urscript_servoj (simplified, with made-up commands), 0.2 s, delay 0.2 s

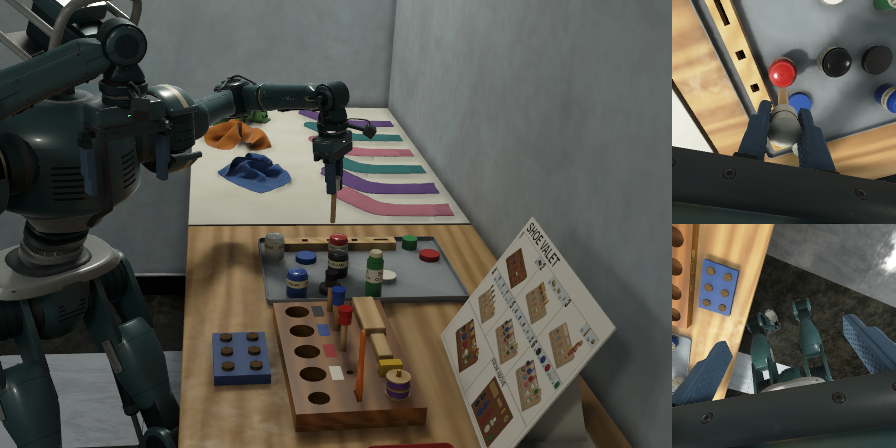R joints 123 30 -83 91 -59 111 -105, 396 -117 399, 0 0 -100, -10 -100 0, 110. L joints 95 118 -82 117 -88 97 17, 230 545 183, 8 3 -100, 32 -95 -1, 25. Torso joints 360. Base. Camera 1449 -822 859, -61 69 -39, 73 68 5
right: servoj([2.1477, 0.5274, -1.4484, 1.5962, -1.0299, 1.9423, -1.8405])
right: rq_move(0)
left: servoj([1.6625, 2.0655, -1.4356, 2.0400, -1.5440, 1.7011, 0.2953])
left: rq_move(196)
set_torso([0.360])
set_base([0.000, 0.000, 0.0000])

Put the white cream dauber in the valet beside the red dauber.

right: servoj([2.1469, 0.5282, -1.4488, 1.5967, -1.0306, 1.9415, -1.8406])
left: servoj([1.6614, 1.7897, -1.3334, 2.0553, -1.4780, 1.7928, 0.5152])
left: rq_move(254)
set_base([0.000, 0.000, -0.0001])
